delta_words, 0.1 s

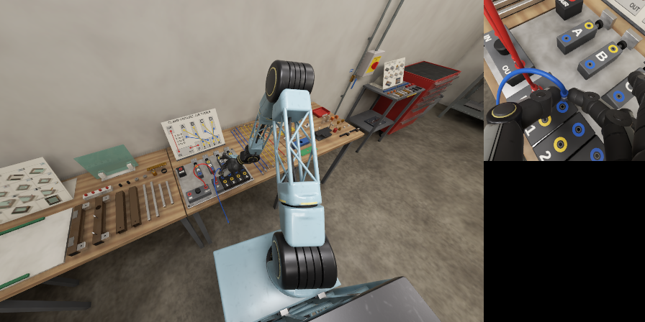R -133 854 665, -69 72 12, 18 1 98, 6, tips 0 -16 175, 30 95 176, 0 13 177, -30 95 176. Base. Head -17 49. Camera 1835, 0 75 66, 100 0 0

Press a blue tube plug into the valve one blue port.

R right 0 close 6t500522489m500466481r500500500 B500500500 E501500
